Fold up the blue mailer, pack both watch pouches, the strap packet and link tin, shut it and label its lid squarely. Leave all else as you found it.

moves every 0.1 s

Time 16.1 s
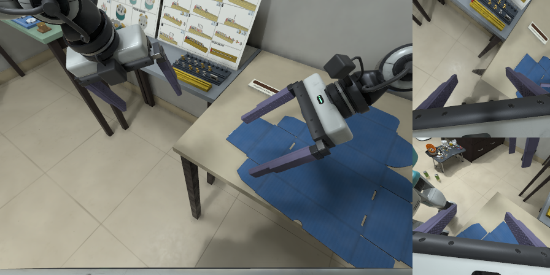C554 R525591313429571499499500600128e630534269 L470583340519593531596476514128e391514281 E500554

L501500500 B501500441
B500500435
B500500430
B500500426
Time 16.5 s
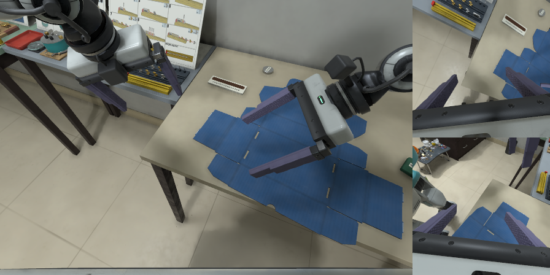C554 R525591313429570500499500600128e630534269 L470583340518593531596476514128e390514280 E500554

B500500423
L501500500 B500500423
B500500424
B500500427
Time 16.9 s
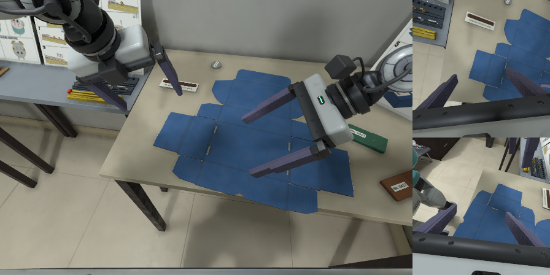C554 R525591313429570500499500600128e630534269 L471583340518593531596476514128e391514280 E500554

B500500431
B500500437
L499500500 B500500444
B500500452
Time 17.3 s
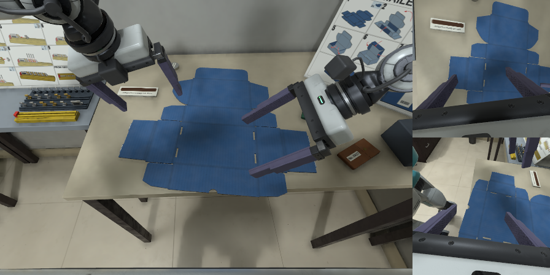C554 R525591313429570500499500600128e630534268 L470583340518593531596477514128e391514281 E500554

B500500461
B500500472
L499500500 B500500483
R499500500 L498500500 B500500493
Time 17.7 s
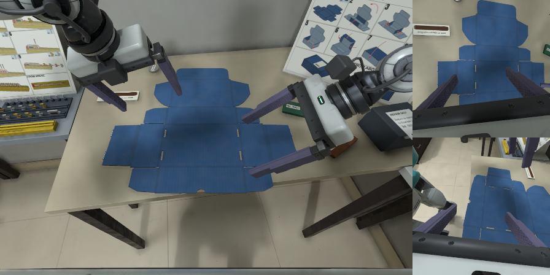C554 R525591313429570499499500600128e631534266 L470583340518593531596477514128e392514283 E500554

hold
hold
hold
hold
R501504494500500502463 L514514502500502503486
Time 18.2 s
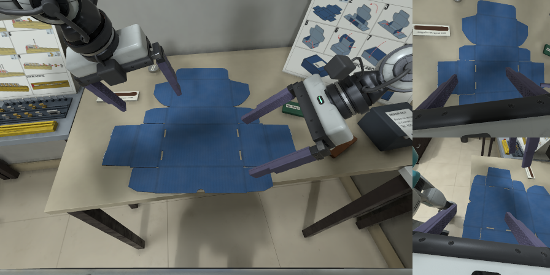C554 R525591313429570499499500600128e631534266 L470583340518593531596476514128e392514283 E500554

R503508487500500504460 L528527504499504507479
R504510485500500505460 L534532505499504508500
R504510485500500505460 L533532505500504507473
R503510485500500505500 L531532505500504507500
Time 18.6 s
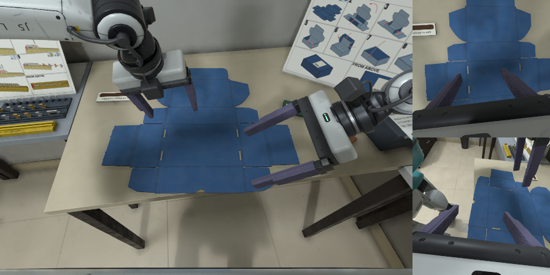C554 R526595306424566500499500600107e634537259 L483597342510595528599487508101e408517295 E500554

R503509485500500505460 L532531505500504507500
R503509485500500505460 L532532504500504507500
R503510485500500505460 L528532504500504507500e544513513
R503510485500499504460 L518529503500503504500
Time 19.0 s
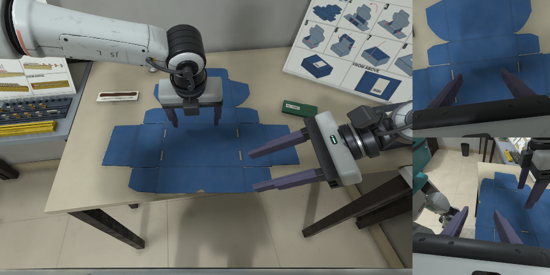C554 R528599300420559500500500600057e637539252 L497611344501596527600499502101e429523303 E500554

R504509485500500504460 L509525501
R503509485500500505460 L502520500501500500500
R503510485499500505460 L500516500
R503510486499500505460 L500513501
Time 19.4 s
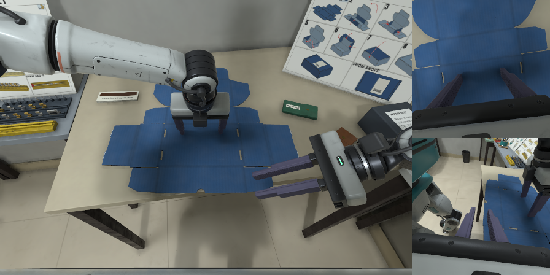C554 R529603293416554500500500600021e638540246 L499620344499596528600500501101e433528304 E500554

R503509486500499504479 L500511500
R502505492 L500506500
R500502498500500501500
hold
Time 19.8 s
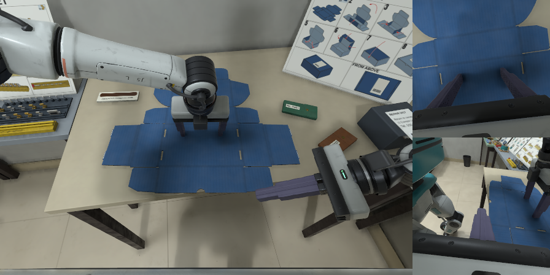C554 R530606290413550499499500600000e639541244 L499622345500596528600500501101e433529304 E500554

hold
hold
hold
L499505491
L500505483
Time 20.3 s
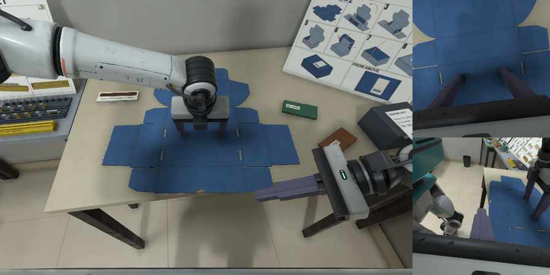C554 R530606290413550499499500600000e639541244 L499622344500596529600500501101e433529304 E500554

L500506477
L499506476
L499506476
L499506477
